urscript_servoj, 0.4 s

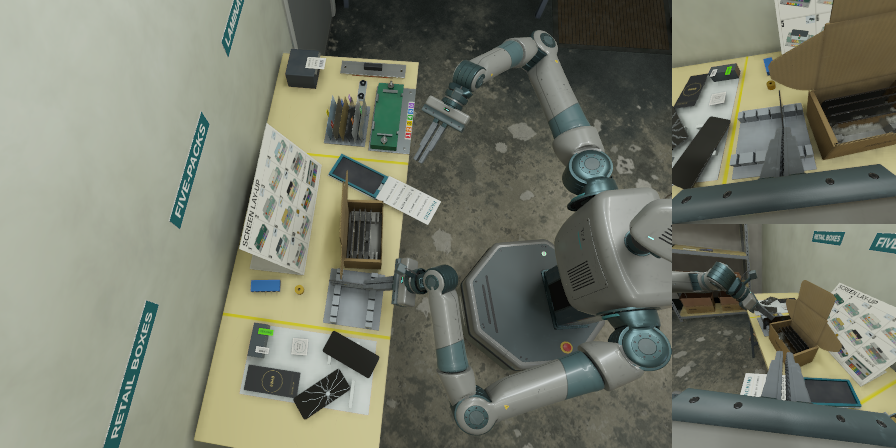R joints 79 87 -54 122 -63 53 -15, 533 -331 227, 56 67 -50, 77 -64 0, 6. L joints 79 20 -69 109 -139 93 66, 714 3 80, 70 -15 -70, -20 -98 0, 2. Torso joints 503. Base. Camera 734 263 1360, 5 -34 -94, -100 6 -7
servoj([1.3811, 1.5190, -0.9389, 2.1367, -1.0997, 0.9178, -0.2573]) # right
rq_move(242) # right
servoj([1.3769, 0.3491, -1.1994, 1.9078, -2.4206, 1.6275, 1.1440]) # left
rq_move(251) # left
set_torso([0.503])
set_base([0.000, 0.000, 0.0000])

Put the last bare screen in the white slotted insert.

rq_move(239) # right
servoj([1.3874, 0.3530, -1.1902, 1.9359, -2.4064, 1.6565, 1.1571]) # left
rq_move(255) # left
set_base([0.000, 0.000, 0.0002])
